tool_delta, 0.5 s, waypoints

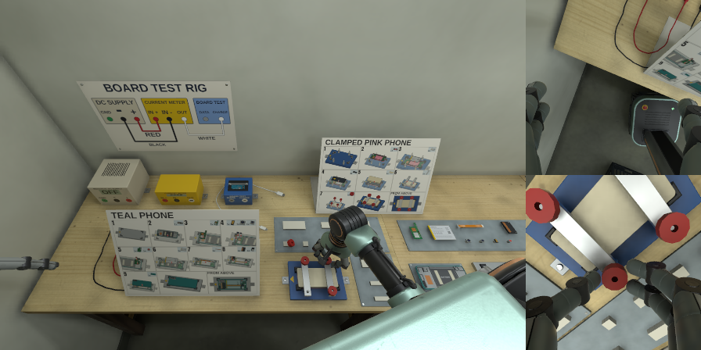R 210 773 311, 0 100 0, -76 0 64, 25, tips 0 -21 146, 12 21 147, -12 21 147. L -524 524 172, -6 98 16, 94 0 34, 126, tips 0 75 145, 12 -74 147, -12 -74 147. Base. Head -20 49. Camera 833, 0 76 65, 100 0 0

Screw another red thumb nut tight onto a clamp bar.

R498501500500501369499t500500500i500500500m500500500 L500500500500500500500 B500500500 E501500
